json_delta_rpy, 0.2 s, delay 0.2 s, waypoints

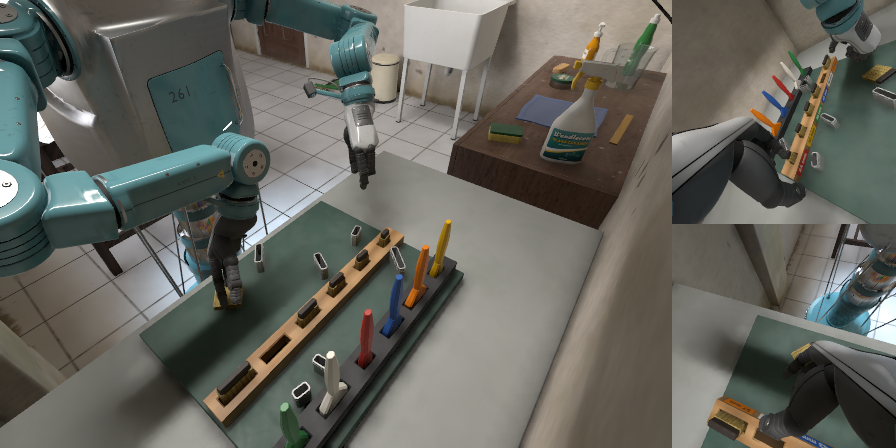R 395 -280 101, 51 -63 -59, -65 16 -74, 40, tips 15 9 124, 15 85 126, 7 43 74. L 474 49 157, 0 0 -100, -67 74 0, 26, tips 15 -18 124, 15 -75 125, 6 -44 74. Base. Camera 714 -502 562, -35 66 -67, 89 45 -3

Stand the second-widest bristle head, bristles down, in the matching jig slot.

{"right": {"position": {"x": -24.7, "y": 24.7, "z": -9.9}, "rotation": {"roll": -2.4, "pitch": 18.2, "yaw": 18.6}, "thumb": {"thumb_x": 0.1, "thumb_y": -0.2, "thumb_z": 0.0}, "index": {"index_x": 0.0, "index_y": 0.2, "index_z": 0.0}, "middle": {"middle_x": 0.0, "middle_y": 0.8, "middle_z": -0.4}}, "left": {"position": {"x": 0.0, "y": 0.2, "z": -0.1}, "thumb": {"thumb_x": 0.2, "thumb_y": -0.4, "thumb_z": 0.0}, "middle": {"middle_x": 0.0, "middle_y": -0.2, "middle_z": -0.2}}, "base": {"forward": -0.2, "left": 0.0, "turn_left": 0.0}}
